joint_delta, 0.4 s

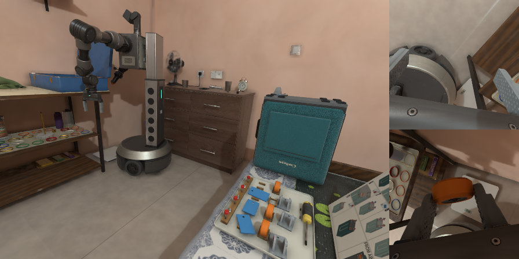R joints 92 54 -118 131 -35 -37 -40, 476 -234 830, 49 32 -81, 20 -95 -25, 49. L joints 56 96 -124 123 -25 -26 11, 130 524 675, 0 0 -100, 100 4 0, 110. Torso joints 674. Base. Camera -790 1616 959, 16 -94 -29, -98 -18 6

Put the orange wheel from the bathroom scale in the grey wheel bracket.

R623459532551442576518490 L501501500499500501499500 B500500500
